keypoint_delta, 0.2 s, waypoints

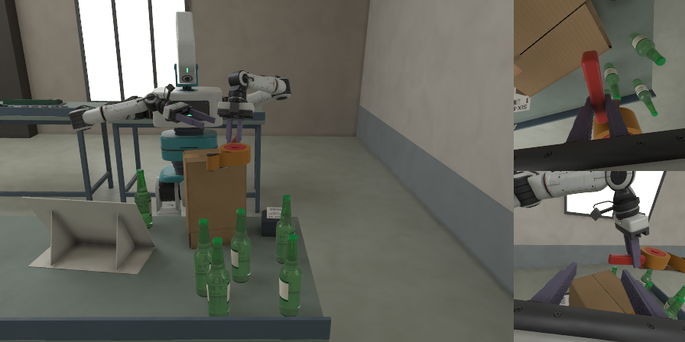R -197 366 1585, 91 24 -34, -35 0 -94, 88. L -82 418 1403, -6 90 -43, 99 0 -14, 22. Base. Camera 1592, 0 34 94, 100 -1 0

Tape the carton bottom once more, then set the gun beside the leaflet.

R501500503501499496498499497 L500500501479498501522498495 B476500508
